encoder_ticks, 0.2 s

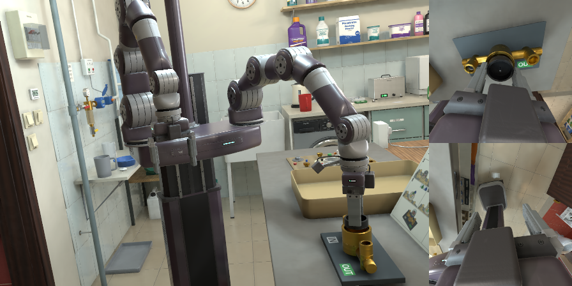R joints -7 0 19 131 0 31 7, 311 -160 1133, 0 0 -100, 0 -100 0, 94. L joints 3 60 13 62 0 46 41, 578 218 977, 0 0 -100, 70 -72 0, 57. Torso joints 849. Base. Camera 1348 -427 1394, -92 34 -20, 37 92 -11
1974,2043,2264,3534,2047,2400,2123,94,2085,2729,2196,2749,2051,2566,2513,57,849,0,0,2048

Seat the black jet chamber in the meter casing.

1974,2043,2264,3534,2047,2400,2124,94,2085,2731,2198,2750,2051,2562,2513,46,849,0,0,2048
